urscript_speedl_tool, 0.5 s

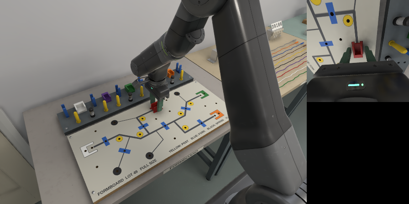R 20 569 579, 0 100 0, -55 0 84, 42. Base. Camera 591, 1 69 72, 100 -2 0

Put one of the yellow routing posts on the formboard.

speedl(in_tool([0.008, 0.089, -0.121, 0.00, 0.00, 0.00]), a=5)
rq_move(185)
set_base([0.000, 0.000, 0.000])
